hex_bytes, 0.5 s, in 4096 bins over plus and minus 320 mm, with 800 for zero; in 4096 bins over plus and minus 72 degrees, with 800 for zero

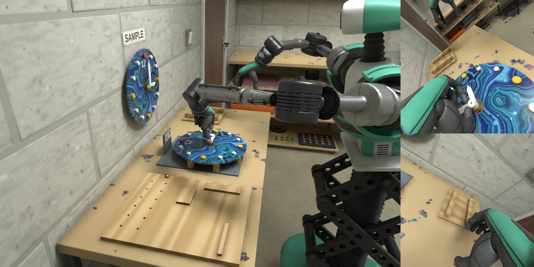R 198 374 1255, 1 100 0, -87 1 50, 60, tips 15 9 124, 21 84 126, 4 85 125, -12 85 121, -28 87 109. L 29 452 954, 1 100 -1, -25 -1 -97, 2, tips 18 -35 106, 19 -58 107, 7 -45 63, -10 -43 56, -22 -41 51. Base. Camera 528, 0 42 91, 100 0 0

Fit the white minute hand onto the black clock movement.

8008008008008008006008008008008008008008008008008008008008008008007F97EB816800800800FEE800800800800800800800800800800800800800800800800800800
